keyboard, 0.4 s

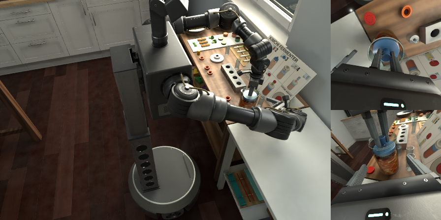R 477 974 896, -52 31 79, 83 0 55, 110. L 431 947 965, 0 100 0, 37 0 93, 23. Base. Camera 1099, -4 74 67, 100 5 0

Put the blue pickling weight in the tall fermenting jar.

L> f10 x11
